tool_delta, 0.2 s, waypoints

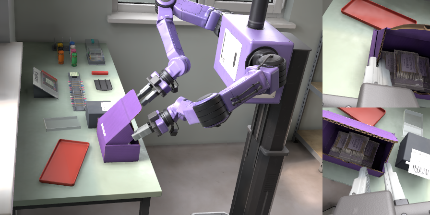R 8 837 1678, -68 68 -28, -59 -29 75, 27. L -1 899 1493, -82 54 -20, -25 -1 97, 2. Base. Camera 1011, 5 46 89, 99 -11 0

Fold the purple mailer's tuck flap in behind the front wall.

R509495484506494480503 L500499500500500500501 B500500500
